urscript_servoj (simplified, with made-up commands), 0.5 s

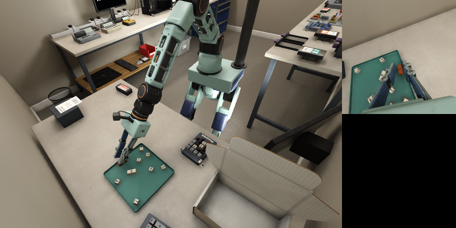R joints -8 40 -9 98 116 -6 79, 721 -34 49, 63 -16 -76, -25 -97 0, 25. Torso joints 323. Base. Camera 888 382 642, -55 -45 -70, -58 81 -7
servoj([-0.1373, 0.7050, -0.1559, 1.7165, 2.0276, -0.1066, 1.3799])
rq_move(210)
set_torso([0.323])
set_base([0.000, 0.000, 0.0000])

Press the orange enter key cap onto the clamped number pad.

servoj([-0.1939, 0.7374, -0.2288, 1.7131, 2.0177, -0.0643, 1.4283])
